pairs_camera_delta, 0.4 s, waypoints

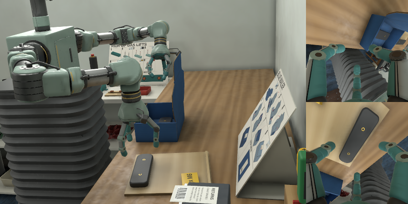R -52 135 1162, 9 95 31, -99 5 12, 106, tips 0 -61 147, 53 31 146, -53 30 146. L 38 -128 1740, 1 98 -21, 62 -17 -77, 62, tips 0 39 147, 34 -19 147, -33 -19 147. Base. Camera 583, -9 -95 -30

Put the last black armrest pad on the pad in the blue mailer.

R: position x=+5 y=+78 z=+19 rotation rx=-0.5 ry=-0.2 rz=-0.1 grip=+1 thumb thumb_x=+0 thumb_y=+0 thumb_z=+0 index index_x=+0 index_y=+0 index_z=+0 middle middle_x=-1 middle_y=+0 middle_z=+0 | L: position x=+0 y=+0 z=+0 grip=+1 thumb thumb_x=+0 thumb_y=+0 thumb_z=+0 index index_x=+0 index_y=+0 index_z=+0 middle middle_x=+0 middle_y=+0 middle_z=+0 | base forward=+0 left=+0 turn_left=+0.0
